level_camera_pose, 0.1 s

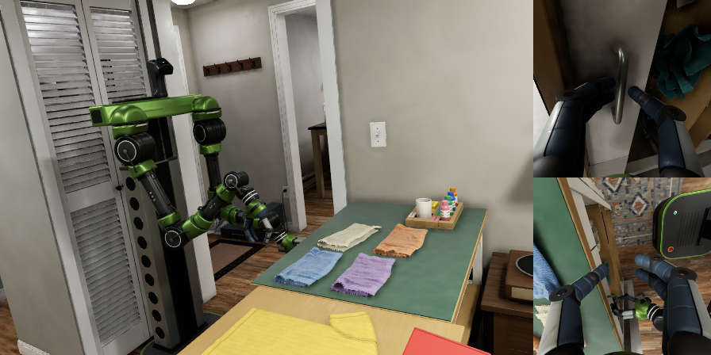R -92 548 1434, 1 100 0, -81 1 58, 36, tips 0 -27 145, 12 26 146, -12 26 147. L 110 709 1619, 82 26 -52, -22 97 14, 17, tips 0 17 146, 12 -17 146, -12 -17 147. Base. Camera 1437, -3 22 98, 99 12 0
R477637609501600500419501558036t500500500i500500500m500500500 L527677655582526448478597514017t500500500i500500500m500500500 B500500500

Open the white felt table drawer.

Rm500501500 L527677655582526448478597514008t500494500i500504500m500505500
